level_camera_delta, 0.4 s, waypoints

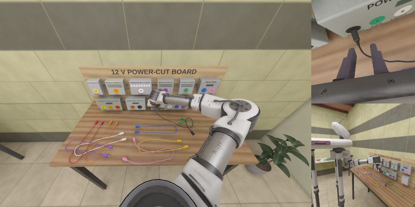R 10 531 571, 5 85 52, 99 1 -11, 27. Base. Camera 1442, 0 65 76, 100 0 0

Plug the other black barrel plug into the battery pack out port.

R533488465499553501500 B500500500
